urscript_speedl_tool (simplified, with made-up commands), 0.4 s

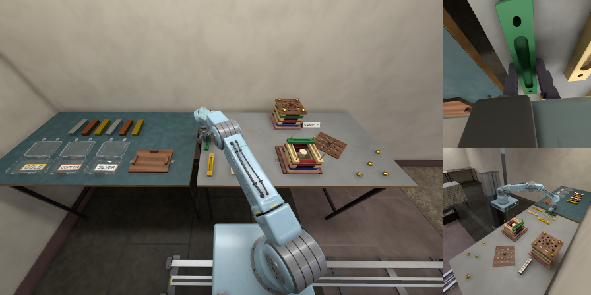R -107 697 679, 0 100 -1, 100 0 -4, 27. Base. Camera 713, 0 75 66, 100 0 0

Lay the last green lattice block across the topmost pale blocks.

speedl(in_tool([0.000, 0.002, -0.054, 0.00, 0.00, 0.00]), a=5)
rq_move(194)
set_base([0.000, 0.000, 0.000])
